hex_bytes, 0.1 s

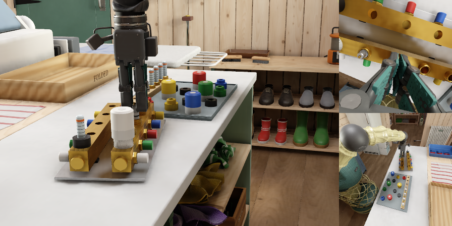R -75 253 936, 1 100 -1, 10 1 99, 3. Camera 350, -1 28 96, 100 2 0

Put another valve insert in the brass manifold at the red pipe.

80080082D800800800FFF
